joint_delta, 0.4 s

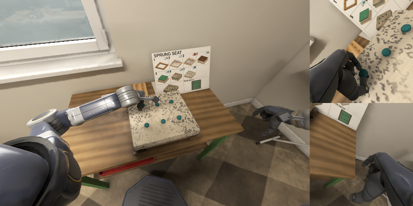R joints 90 73 -77 107 72 -70 9, 448 -392 165, 0 0 -100, 100 7 0, 54, tips 15 0 124, 15 94 125, 6 44 75, -10 41 66, -21 39 59. L joints 51 64 -89 113 30 -84 64, 493 166 105, 5 1 -100, -99 -10 -5, 9, tips 18 -29 107, 18 -63 108, 7 -44 66, -10 -42 58, -22 -41 53. Torso joints 513. Base. Head 11 50. Camera 108 14 610, 63 13 -77, 19 -98 0

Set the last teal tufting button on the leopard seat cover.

R500500500500500500500499t500500500i500500500m500500500r500500499l500500499 L509491489498490510497496t500497498i501504498m500500501r500500500l500500500 B500500500
